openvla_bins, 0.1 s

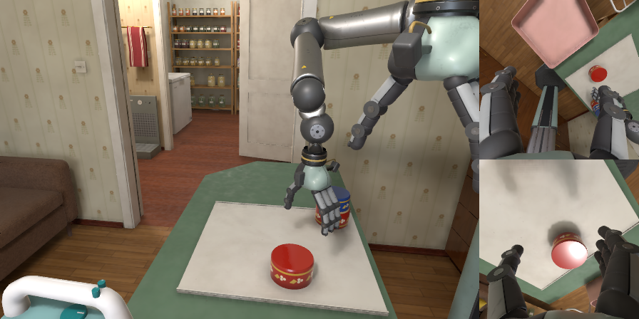R 178 143 813, -1 93 36, 64 28 -72, 121, tips 0 -70 145, 23 68 147, 0 68 147, -23 68 146. L 206 -7 367, 0 93 36, -63 -28 73, 126, tips 0 76 145, 23 -74 147, 0 -74 147, -23 -74 147. Base. Camera 564, 0 -93 -36

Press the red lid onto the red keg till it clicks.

118 137 117 128 128 128 243 128 128 128 128 128 128 128 128 128 128 128 128 128 128 128 128 128 128 255 128 128 128 128 128 128 128 128 128 128 128 128 128 128 128
